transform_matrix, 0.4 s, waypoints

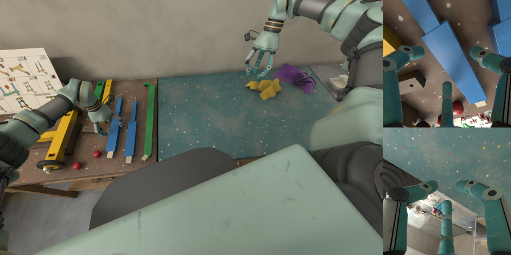R 471 -465 240, -25 23 -94, -27 -95 -16, 32, tips 0 -25 147, 21 12 147, -21 12 147. L 589 209 30, 0 0 -100, -25 -97 0, 76, tips 0 46 147, 40 -23 147, -40 -23 147. Base. Camera 90 -27 647, 48 -19 -86, -37 -93 0
right matrix: 0.930 -0.274 -0.245 0.471 -0.220 -0.949 0.227 -0.465 -0.295 -0.157 -0.942 0.240; gripper: 0.032; thumb: 0.000 -0.025 0.147; index: 0.021 0.012 0.147; middle: -0.021 0.012 0.147
left matrix: 0.967 -0.254 -0.003 0.589 -0.254 -0.967 -0.001 0.209 -0.003 0.001 -1.000 0.030; gripper: 0.076; thumb: 0.000 0.046 0.147; index: 0.040 -0.023 0.147; middle: -0.040 -0.023 0.147
base: 0.000 0.000 0.000

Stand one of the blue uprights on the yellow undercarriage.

right matrix: 0.930 -0.274 -0.245 0.471 -0.219 -0.949 0.227 -0.465 -0.295 -0.157 -0.943 0.240; index: 0.020 0.011 0.146
left matrix: 0.967 -0.254 -0.002 0.589 -0.254 -0.967 0.000 0.208 -0.002 0.001 -1.000 0.016; gripper: 0.077
